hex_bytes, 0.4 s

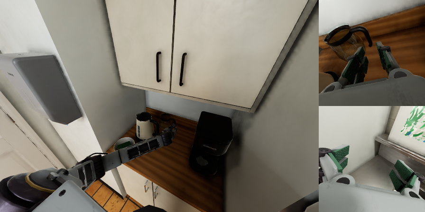R 657 261 48, -20 35 91, 97 17 14, 112. L 108 629 650, 32 47 82, 93 0 -36, 34. Camera 724, 0 52 85, 100 0 0

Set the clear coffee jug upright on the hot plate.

8017FD7FF80080080000282A8078EA7CA80B81BB1D
